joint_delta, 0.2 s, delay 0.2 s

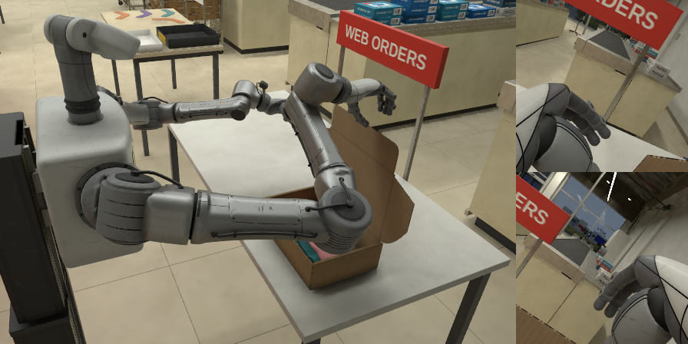R joints 74 33 -51 105 17 -90 69, 754 -31 1233, 52 1 -85, 85 2 52, 42, tips 14 22 134, 25 79 135, 6 80 135, -11 81 131. L joints 30 58 -26 107 47 -39 92, 745 292 1061, 36 -79 -49, -91 -41 0, 41, tips 14 -22 134, 25 -79 136, 7 -80 135, -11 -80 131. Torso joints 739. Base. Camera 41 -874 1696, 35 78 -52, 92 -40 3

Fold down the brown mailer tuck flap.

R500494497492491508503499t500500500i500500500m500500500r500500500 L493476513499463495526501t500499500i501499499m500500500 B500500500
